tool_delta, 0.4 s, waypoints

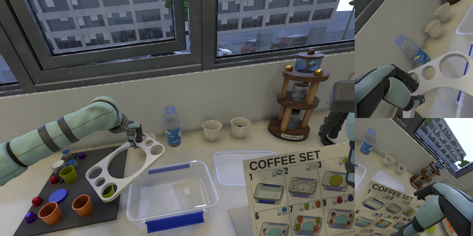R 216 186 181, 0 100 0, 37 0 93, 81, tips 13 -10 103, 18 89 104, 3 90 105. L -182 381 473, -3 100 -2, -31 -3 -95, 11, tips 13 -26 104, 18 -48 105, 4 -51 105. Base. Camera 1295, -5 52 86, 100 9 0

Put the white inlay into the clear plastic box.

R500500500500500500500 L648516502495499548489t501487495i500507497m500503499 B500500500
